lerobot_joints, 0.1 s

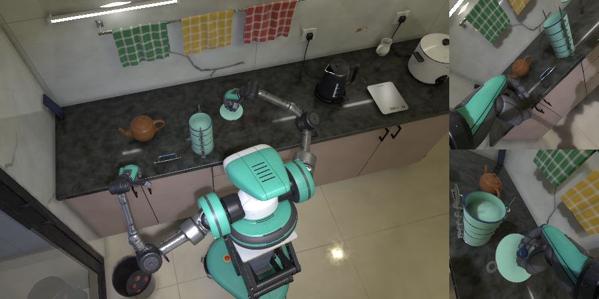R joints 114 41 -63 98 84 -90 31, 545 -95 1110, 0 1 -100, 89 45 0, 16, tips 15 30 124, 23 60 125, 6 61 125, -10 42 56, -22 41 51. L joints -45 74 106 111 110 -95 -11, 357 446 1105, 9 -3 -100, -92 39 -9, 25, tips 15 -27 124, 24 -67 126, 6 -66 125, -10 -40 66, -22 -39 60. Torso joints 163. Base. Camera -447 374 2518, 48 -21 -85, -41 -91 -1
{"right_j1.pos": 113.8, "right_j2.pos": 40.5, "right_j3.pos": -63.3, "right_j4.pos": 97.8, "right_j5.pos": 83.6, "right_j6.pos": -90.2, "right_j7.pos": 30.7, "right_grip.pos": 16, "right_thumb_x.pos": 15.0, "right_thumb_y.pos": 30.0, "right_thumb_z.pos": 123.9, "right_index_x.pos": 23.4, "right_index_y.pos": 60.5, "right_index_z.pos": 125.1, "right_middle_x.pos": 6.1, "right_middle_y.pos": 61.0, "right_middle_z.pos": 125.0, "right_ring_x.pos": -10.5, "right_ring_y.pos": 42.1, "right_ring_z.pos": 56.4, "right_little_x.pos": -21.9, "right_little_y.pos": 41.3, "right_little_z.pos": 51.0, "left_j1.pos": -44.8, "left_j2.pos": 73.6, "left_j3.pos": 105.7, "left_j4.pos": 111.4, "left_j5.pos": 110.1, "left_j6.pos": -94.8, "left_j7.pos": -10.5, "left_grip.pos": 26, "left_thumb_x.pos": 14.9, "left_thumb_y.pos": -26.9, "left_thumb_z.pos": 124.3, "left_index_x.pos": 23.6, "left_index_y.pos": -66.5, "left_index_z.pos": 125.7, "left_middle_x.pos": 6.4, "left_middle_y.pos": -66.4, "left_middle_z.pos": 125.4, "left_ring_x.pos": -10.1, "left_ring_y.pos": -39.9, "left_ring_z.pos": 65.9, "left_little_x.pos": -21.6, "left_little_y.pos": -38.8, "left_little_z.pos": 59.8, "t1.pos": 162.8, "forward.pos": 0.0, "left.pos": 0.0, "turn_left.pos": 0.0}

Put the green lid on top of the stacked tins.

{"right_j1.pos": 118.6, "right_j2.pos": 35.0, "right_j3.pos": -63.1, "right_j4.pos": 92.1, "right_j5.pos": 83.9, "right_j6.pos": -93.9, "right_j7.pos": 32.2, "right_grip.pos": 1, "right_thumb_x.pos": 17.1, "right_thumb_y.pos": 49.9, "right_thumb_z.pos": 117.1, "right_index_x.pos": 21.7, "right_index_y.pos": 50.4, "right_index_z.pos": 121.8, "right_middle_x.pos": 5.5, "right_middle_y.pos": 52.0, "right_middle_z.pos": 120.8, "right_ring_x.pos": -10.7, "right_ring_y.pos": 42.2, "right_ring_z.pos": 56.3, "right_little_x.pos": -21.4, "right_little_y.pos": 41.3, "right_little_z.pos": 50.8, "left_j1.pos": -44.8, "left_j2.pos": 73.6, "left_j3.pos": 105.6, "left_j4.pos": 111.4, "left_j5.pos": 110.1, "left_j6.pos": -94.8, "left_j7.pos": -10.6, "left_grip.pos": 25, "left_thumb_x.pos": 15.0, "left_thumb_y.pos": -27.0, "left_thumb_z.pos": 124.3, "left_index_x.pos": 23.6, "left_index_y.pos": -66.6, "left_index_z.pos": 125.7, "left_middle_x.pos": 6.4, "left_middle_y.pos": -66.0, "left_middle_z.pos": 125.5, "left_ring_x.pos": -10.2, "left_ring_y.pos": -39.9, "left_ring_z.pos": 65.8, "left_little_x.pos": -21.4, "left_little_y.pos": -38.7, "left_little_z.pos": 59.8, "t1.pos": 162.9, "forward.pos": -0.2, "left.pos": -0.2, "turn_left.pos": 0.0}
